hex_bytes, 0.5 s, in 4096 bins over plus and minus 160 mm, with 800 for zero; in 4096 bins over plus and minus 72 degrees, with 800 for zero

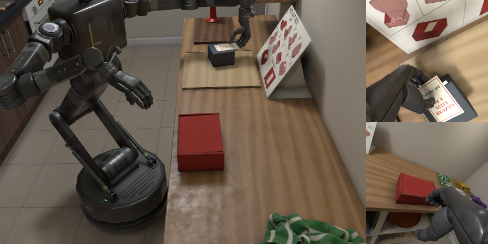R -193 723 1146, 28 96 0, 84 -24 -49, 70, tips 15 4 124, 21 89 125, 4 89 125, -12 90 122, -28 92 108. L 212 795 1763, -71 70 -13, -68 -72 -12, 27, tips 15 -26 125, 21 -68 125, 4 -68 126, -12 -68 122, -27 -71 109. Base. Camera 1746, -3 58 81, 100 5 0

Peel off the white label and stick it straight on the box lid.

80080080080080080071B7FF88C80080077C8007FF7757F680077180080175880D8057F27D4800800800D378017B380080783680080084C80080083F80080183F800800800800
